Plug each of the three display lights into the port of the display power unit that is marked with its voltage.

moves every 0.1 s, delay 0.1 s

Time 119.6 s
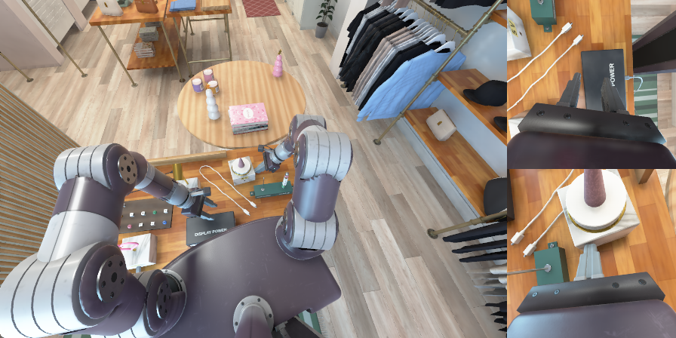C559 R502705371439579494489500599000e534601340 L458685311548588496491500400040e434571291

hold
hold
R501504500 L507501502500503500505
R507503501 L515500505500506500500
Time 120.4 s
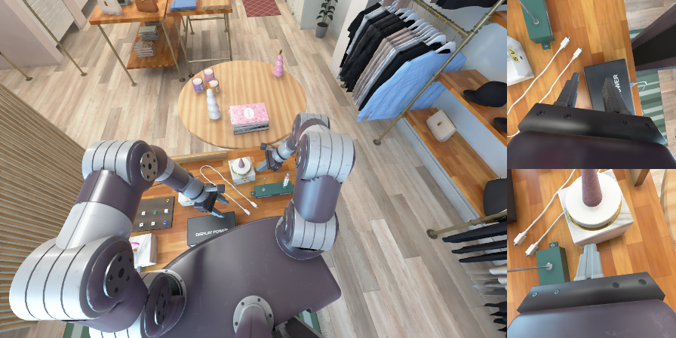C559 R505701371439579495491500600000e536599339 L471686315546588488475500403045e443572294

R504469510500509500500 L537512510501517500500
R503470513500513500500 L532513508501517500500
R497469508500515500500 L524516507500517499500
R491468499500514500540 L517518505500517499500
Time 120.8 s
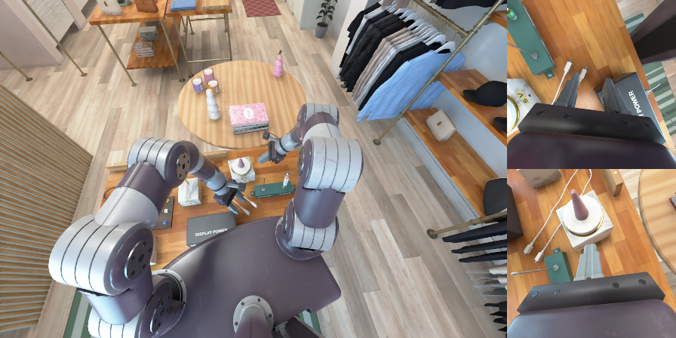C559 R506690375439579503504499600000e537588336 L484690319542588478455500411045e454579301

R488470493500513500540 L511519503500515499500
R489475489500511501536 L506519502500512499500
R491481490500508501500 L502518502500508499500
R495487492500506501500 L499516502501505499500
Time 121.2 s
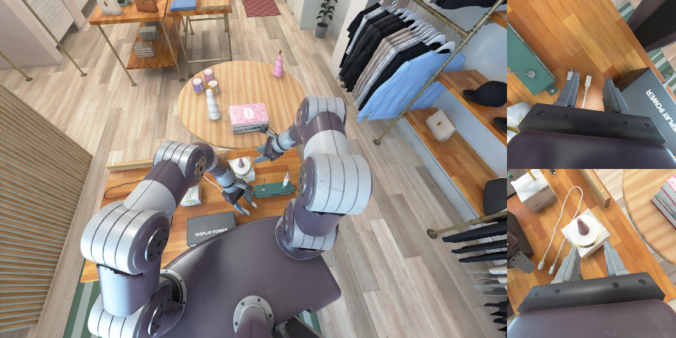C559 R502676373441579516524499597045e534576327 L490698321537587468435499424045e460588306

R497494495 L499511501501503500500
L499505500
hold
R500501499500500500500
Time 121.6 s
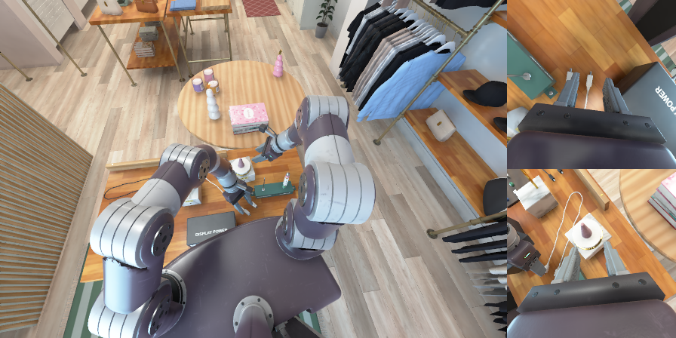C559 R501674372441578518528500596045e533572323 L490702322535587467432499426045e461593308

hold
hold
hold
L499501498
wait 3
